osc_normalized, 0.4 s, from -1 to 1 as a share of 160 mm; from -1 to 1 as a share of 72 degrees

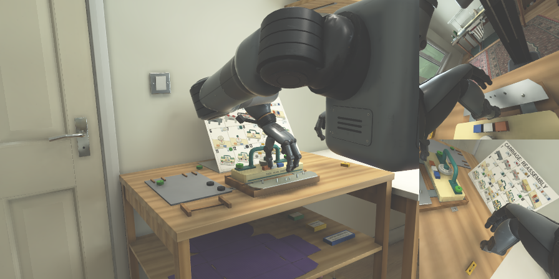R 703 -269 123, 0 -1 -100, 70 72 -1, 31, tips 17 23 124, 26 70 125, 6 71 125, -13 40 66. L 540 17 80, 1 -1 -100, 86 51 0, 56, tips 17 -9 123, 27 -82 125, 6 -82 124, -13 -40 64. Base. Camera -379 467 356, 96 -23 -18, -24 -97 -4

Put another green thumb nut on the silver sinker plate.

[0.000, 0.000, 0.000, 0.000, 0.000, 0.000, 0.35, 0.000, 0.000, 0.000, 0.000, 0.000, 0.000, 0.000, 0.000, 0.000, 0.000, 0.000, 0.000, 0.026, 0.114, 0.056, -0.002, 0.004, 0.215, -0.15, 0.000, 0.000, 0.000, 0.000, 0.000, 0.000, 0.000, 0.000, 0.000, 0.001, 0.001, 0.008, 0.000, 0.000, 0.000]
